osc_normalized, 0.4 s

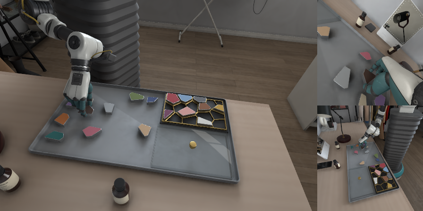R 315 -408 34, 0 -1 -100, 50 -86 0, 24, tips 15 20 124, 15 73 125, 7 44 64, -9 41 57, -21 40 52. Base. Camera 787 -681 544, -38 61 -70, 82 57 5

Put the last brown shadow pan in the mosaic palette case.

[0.217, 0.139, 0.163, 0.006, 0.002, -0.007, 0.81, 0.000, 0.000, 0.000, 0.000, 0.000, 0.000, 0.000, 0.002, -0.006, -0.001, 0.007, -0.006, -0.003, 0.006, -0.006, 0.000, 0.000, 0.000]
